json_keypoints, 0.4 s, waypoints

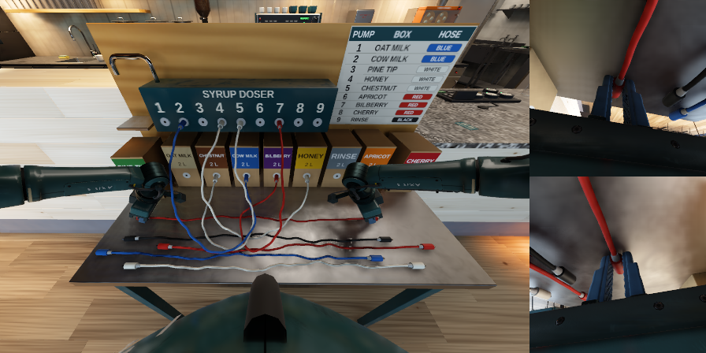R 464 -348 815, 0 -51 -86, 100 0 0, 14. L 466 400 815, 1 51 -86, -100 1 -1, 14. Base. Head 0 41. Camera 113 0 1303, 75 0 -66, 0 -100 0
{"right": {"points": [463.3, -287.1, 918.6, 446.5, -348.4, 815.4, 480.8, -348.3, 815.4]}, "left": {"points": [464.4, 339.1, 918.9, 448.5, 400.2, 815.4, 482.9, 399.9, 815.6]}, "base": [0.0, 0.0, 0.000], "head": [0.001, 0.722]}

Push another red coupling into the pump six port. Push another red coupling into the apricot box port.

{"right": {"points": [455.0, -265.5, 945.0, 445.3, -326.5, 841.6, 465.4, -326.3, 841.6]}, "left": {"points": [456.9, 360.2, 946.5, 448.5, 421.1, 843.0, 468.5, 420.9, 843.2]}, "base": [0.1, 0.0, 0.000]}
